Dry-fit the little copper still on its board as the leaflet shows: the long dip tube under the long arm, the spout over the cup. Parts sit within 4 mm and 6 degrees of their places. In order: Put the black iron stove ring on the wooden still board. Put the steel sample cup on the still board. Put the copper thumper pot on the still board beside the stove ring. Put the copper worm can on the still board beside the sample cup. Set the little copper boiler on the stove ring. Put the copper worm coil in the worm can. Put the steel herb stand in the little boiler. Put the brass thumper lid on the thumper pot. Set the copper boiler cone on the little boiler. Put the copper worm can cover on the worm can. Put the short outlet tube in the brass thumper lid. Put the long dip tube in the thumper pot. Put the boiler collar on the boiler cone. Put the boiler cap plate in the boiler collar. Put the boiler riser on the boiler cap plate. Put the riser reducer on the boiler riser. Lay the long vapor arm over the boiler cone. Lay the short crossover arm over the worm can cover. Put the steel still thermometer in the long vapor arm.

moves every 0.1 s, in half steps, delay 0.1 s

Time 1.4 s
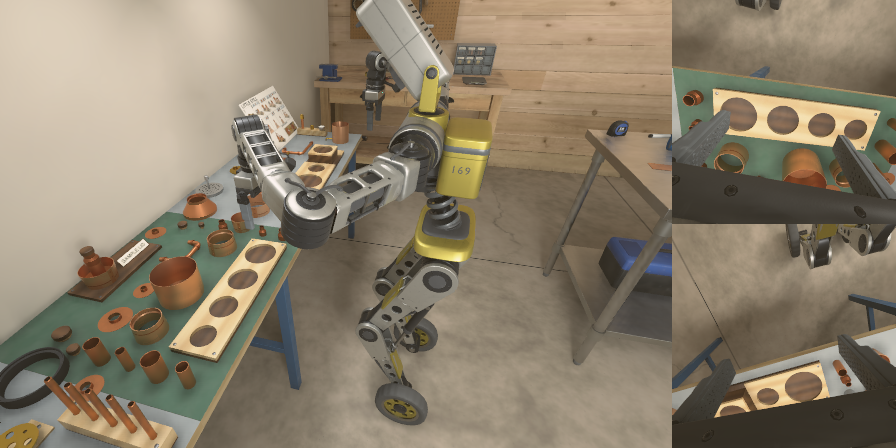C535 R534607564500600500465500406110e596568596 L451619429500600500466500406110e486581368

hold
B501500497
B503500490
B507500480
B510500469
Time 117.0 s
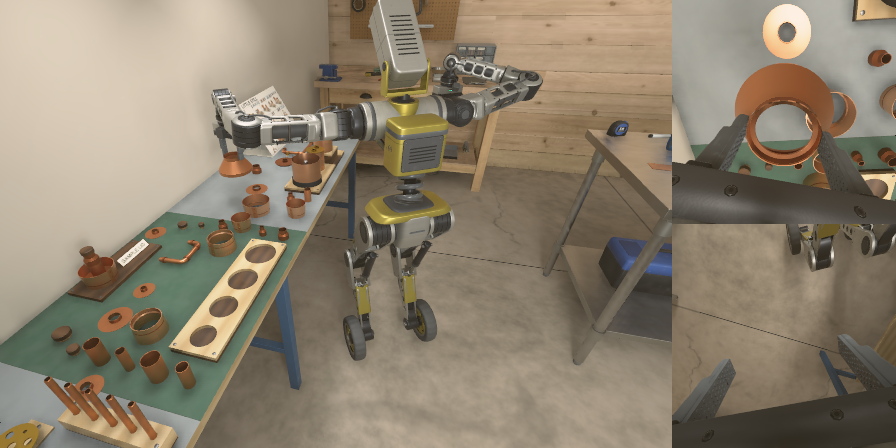C535 R613616610500600500404500473110e675577579 L400631554499600500585500448074e433586490

hold
hold
hold
B502500498
B508500492
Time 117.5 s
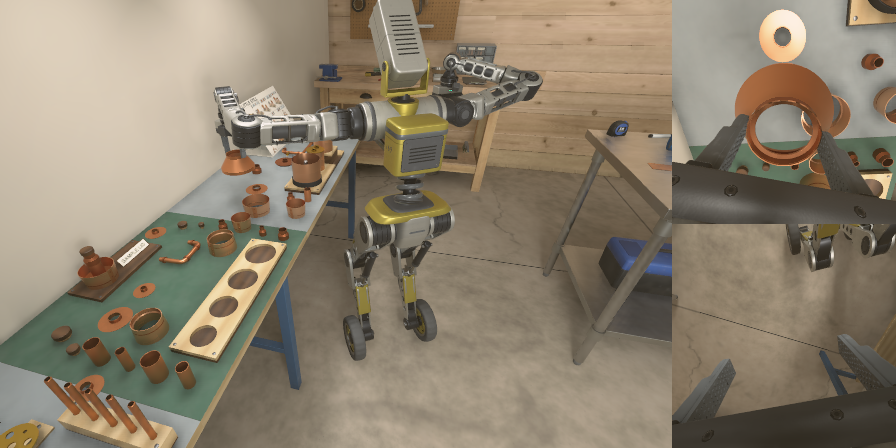C535 R613616610500600500404500473110e675577579 L401631555500600500585500448074e433586491

B517500483
B527499474
L501498504 B535499466
R501502502 B542499458
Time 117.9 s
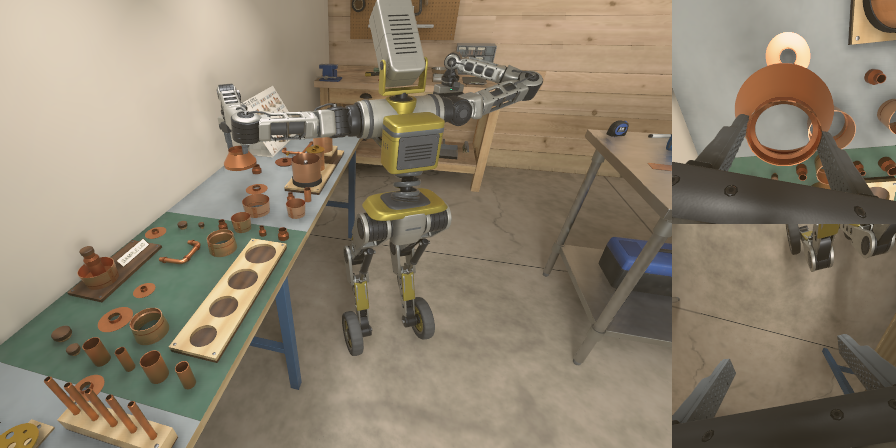C535 R616615615500600500402500478110e676577580 L401631572500600500582500443074e428586511

B549498451
L500498503 B555497446
R503500500 L502498503 B560496441
B564496436
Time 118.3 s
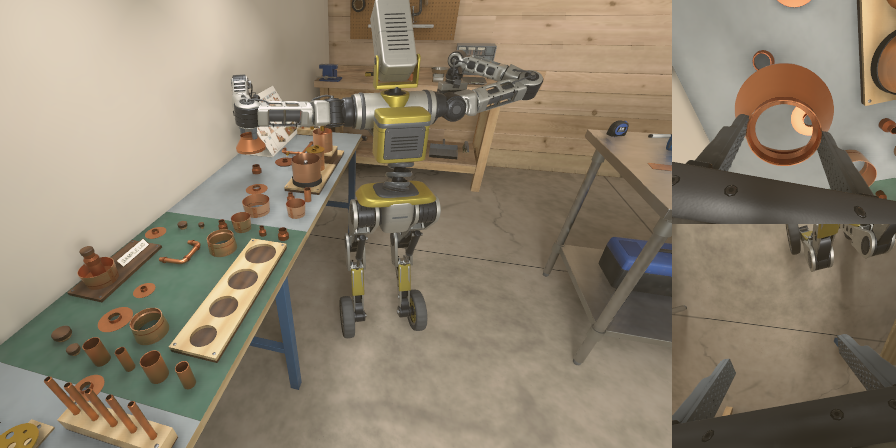C535 R624616627500600500400500494110e679578583 L405631618500600500572500431074e423586556

L501498502 B567496434
B568496433
B568496432
B567496432
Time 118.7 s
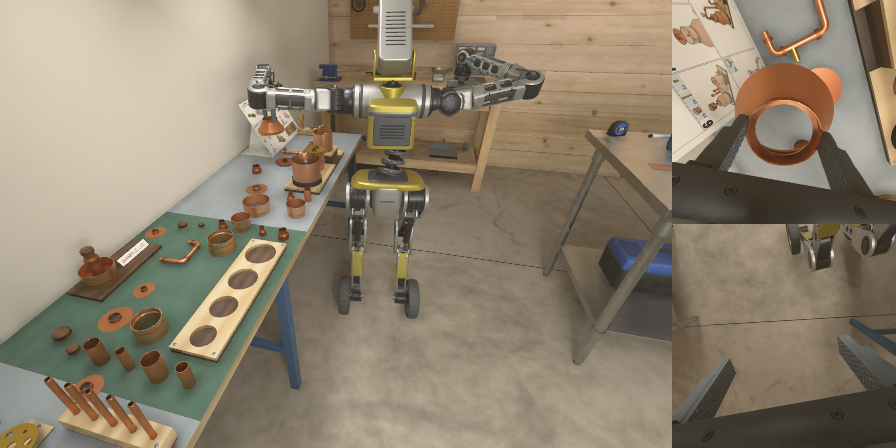C535 R638615640500600500401500514110e683578586 L422631677500600500557500418074e426586613

B565496434
B562496438
B558496443
B553497448
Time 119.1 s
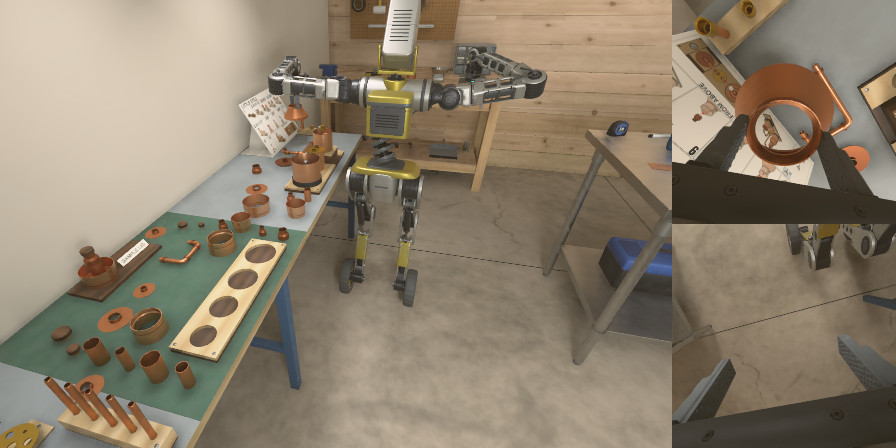C535 R654615650500600500406500534110e687578588 L450631728500600500539500408074e440586663

B547498454
L499498496 B539499461
R500500500 B531499468
B523500477
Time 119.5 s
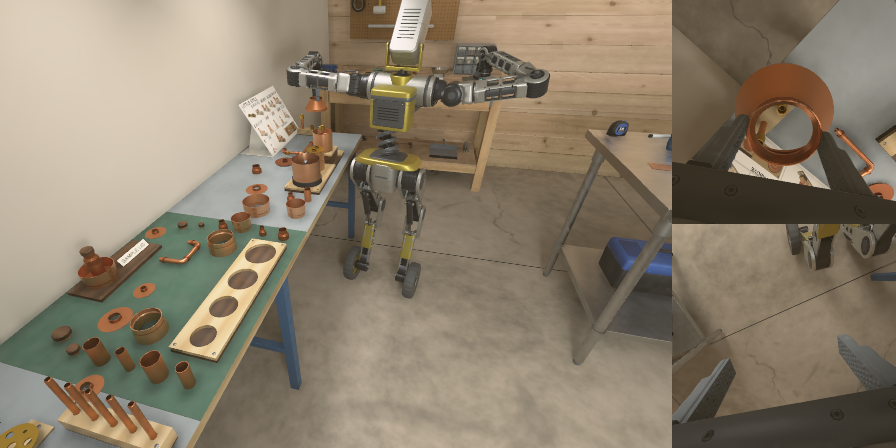C535 R665616655500600500411500545110e689578589 L472631757500600500528500404074e452586689

L499496498 B514500486
L496498498 B506500495
B500500502
R499500498 B499500507
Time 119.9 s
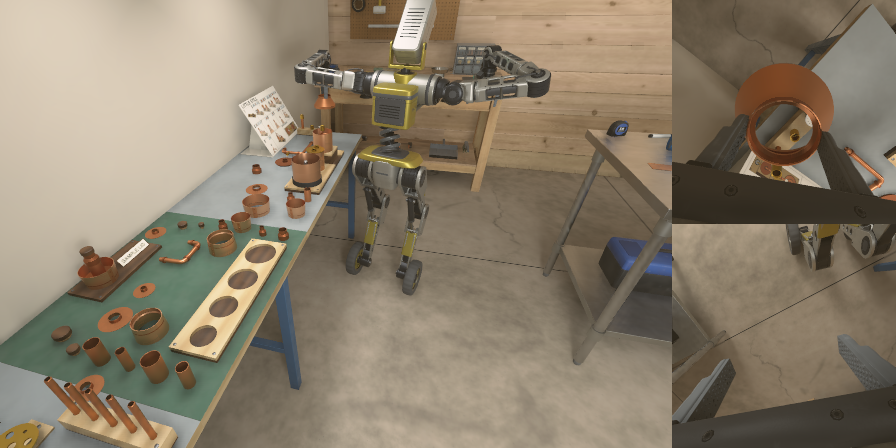C535 R669616656500600500413500549110e691578590 L481631768500600500523500403074e457586699

B499500511
B499500516
B499500521
R500500500 B499500526
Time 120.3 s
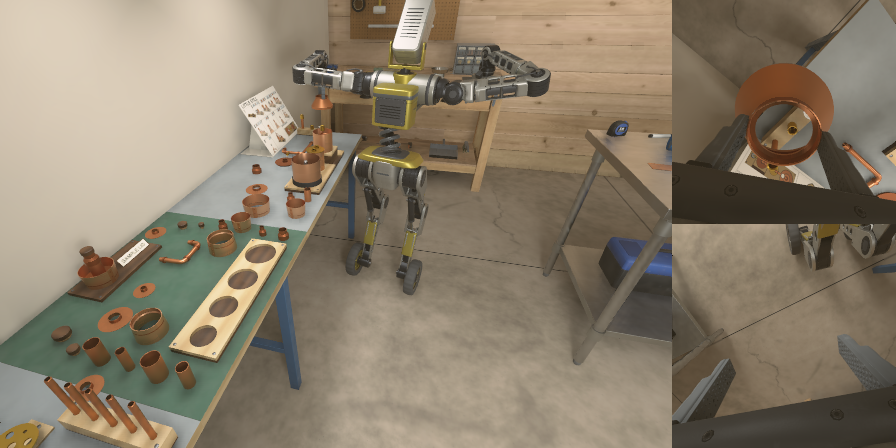C535 R668616659500600500411500546110e692578593 L476631764500600500526500403074e455586696

L499498498 B499500530
B498500534
B498500539
B497500543
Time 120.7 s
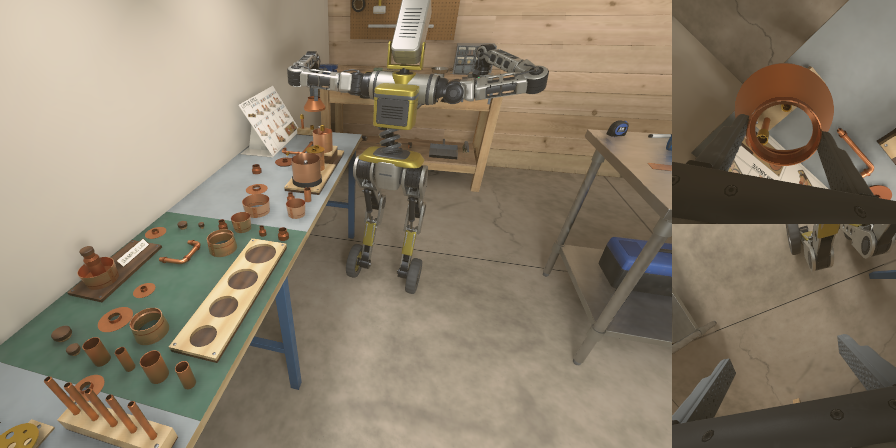C535 R665616667500600500408500538110e695577604 L464631754500600500535500406074e450586684

R498500501 B497500547
B497500551
B497500555
B496500558
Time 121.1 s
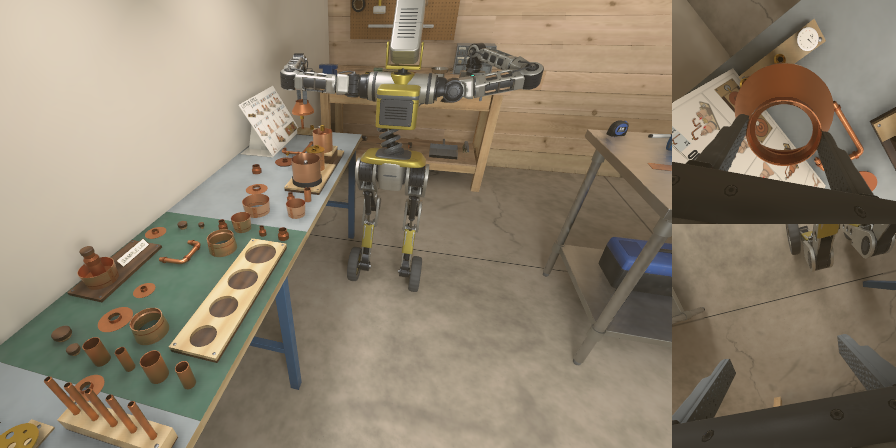C535 R658616681500600500403500522110e698577626 L446631734500600500550500413074e443586660

B496499562
L499496498 B496499565
R501500502 B496500568
B496500571
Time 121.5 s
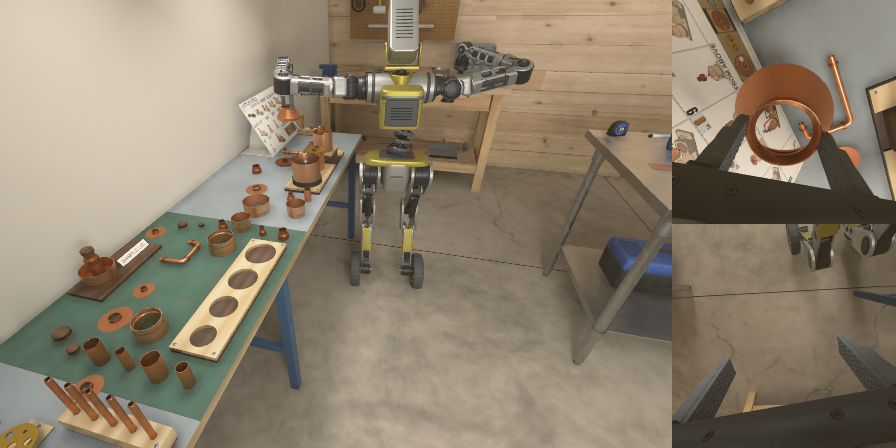C535 R647616696500600500400500503110e697577650 L429631707500600500566500424074e440585632

B495500574
L502498499 B495500576
B495500577
B495499579
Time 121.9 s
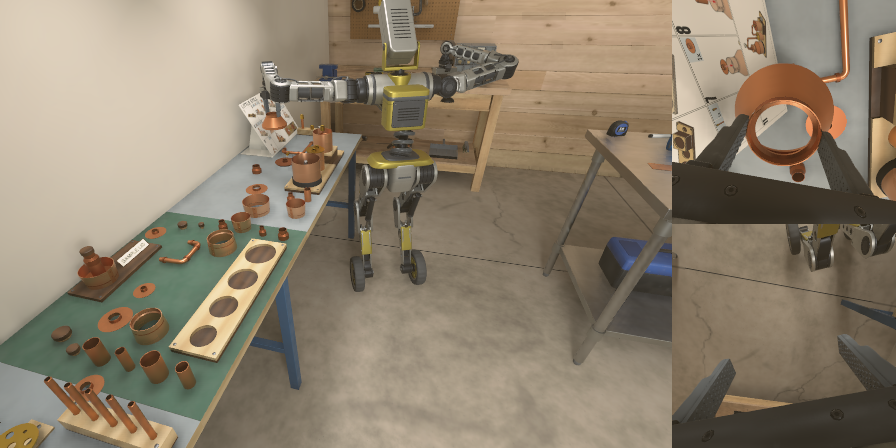C535 R631616710500600500402500480110e690576677 L416631670500600500581500441074e444585600

B495499581
B495499583
B495500584
B495500585
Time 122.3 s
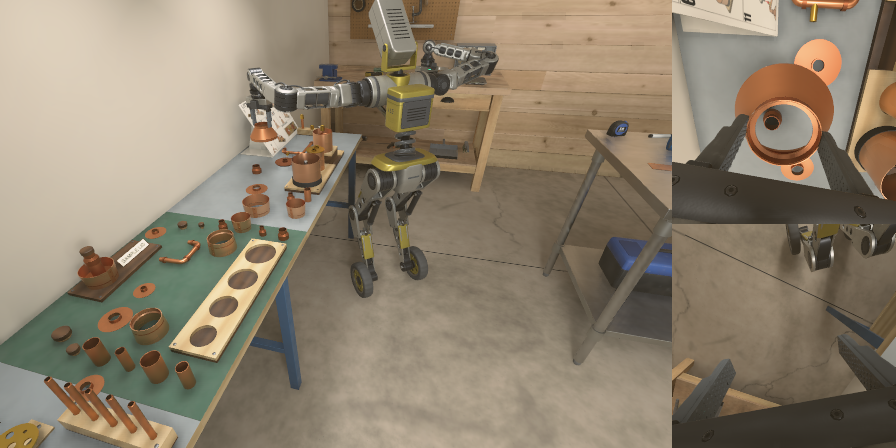C535 R613616720500600500409500459110e679576698 L411631634500600500592500461074e453585576

B495500585
B495499585
B495499585
B495500585
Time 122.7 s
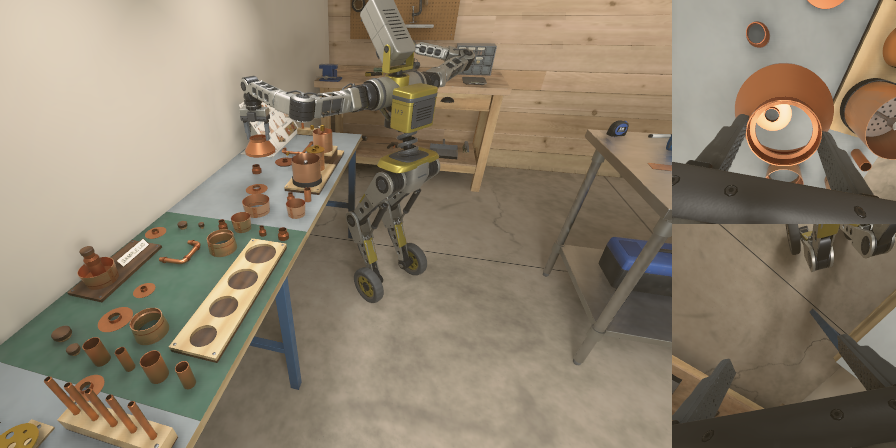C535 R586616727500600500425500434110e653576727 L418631586500600500599500489074e478585538

B495500585
B495500584
B495499583
B495499582
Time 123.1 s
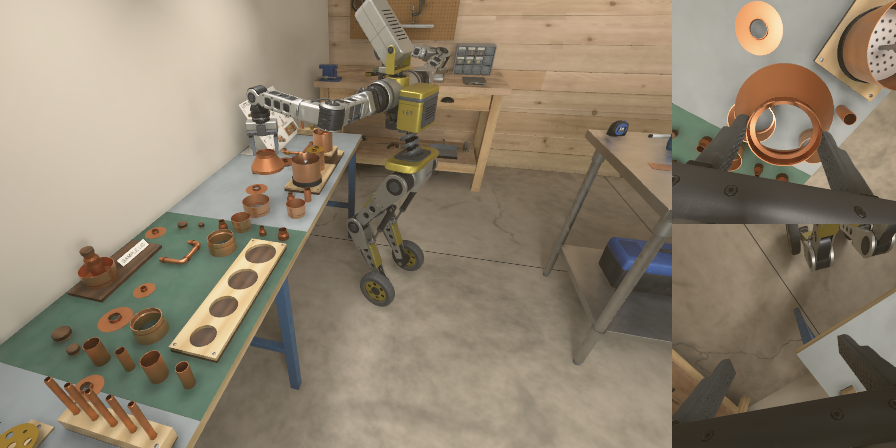C535 R561616725500600500444500417110e626576743 L435631546500600500599500515074e505585516

B495500580
B495500578
B495500576
B495500574
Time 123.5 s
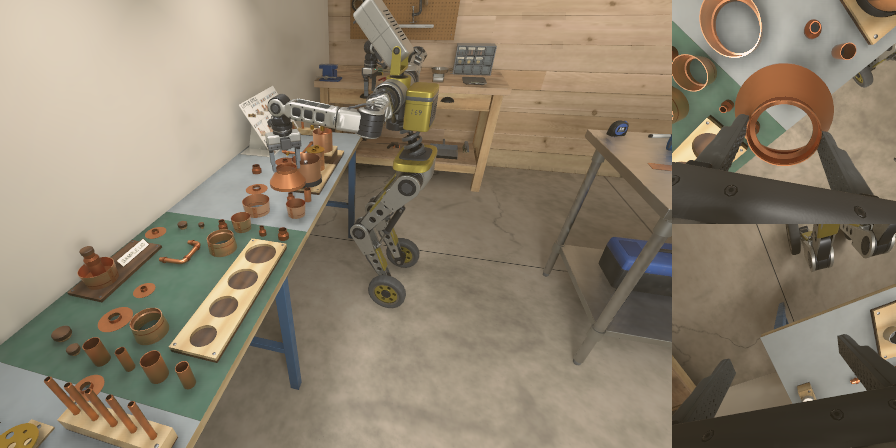C535 R539616718500600500466500406110e598576751 L461631514500600500592500539074e535585502

B496500572
B496499569
B496499566
B496500563
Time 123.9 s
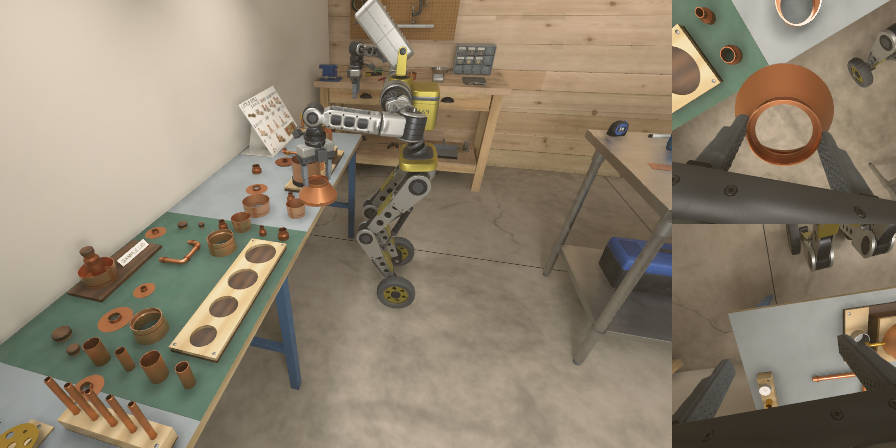C535 R521616708500600500487500401110e572576753 L489631492500600500582500558074e564585496

B496500559
B496500555
R501500502 B497500552
L498498501 B497500548
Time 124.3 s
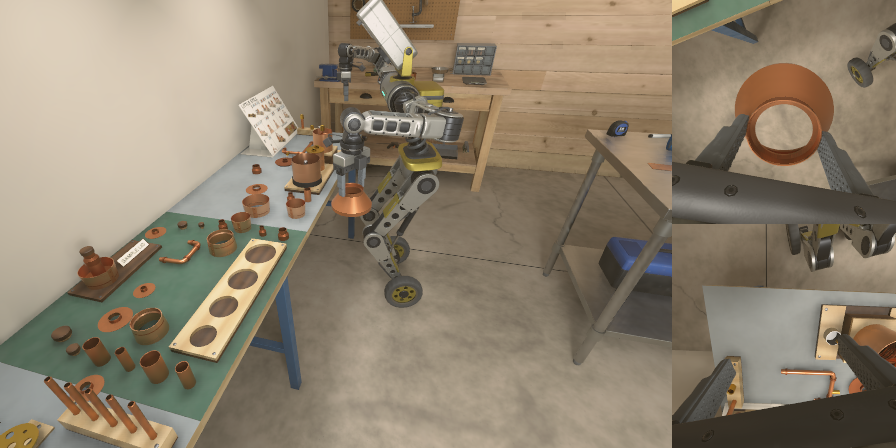C535 R509616697500600500505500400110e551577750 L516631478500600500570500572074e588585495

B498500544
B498500540
B498500536
B498500531
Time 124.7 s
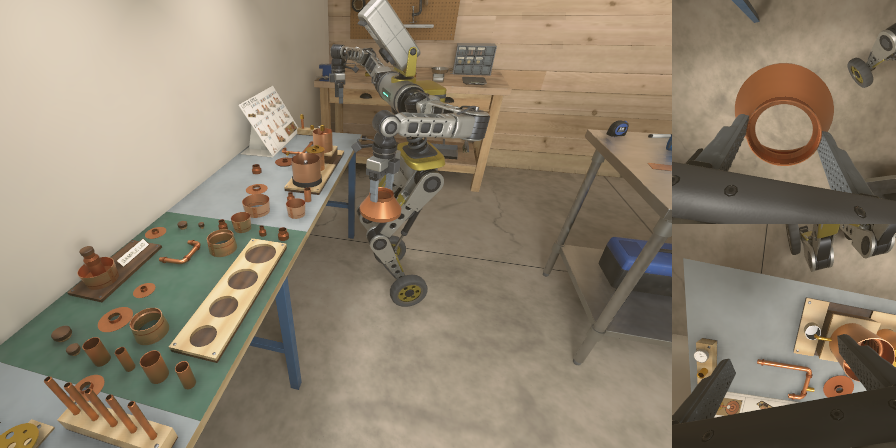C535 R500616687500600500518500402110e537577746 L537631471500600500560500580074e605585498

R501500502 B498500527
L498498501 B498500522
B499500518
L498498501 B499500513
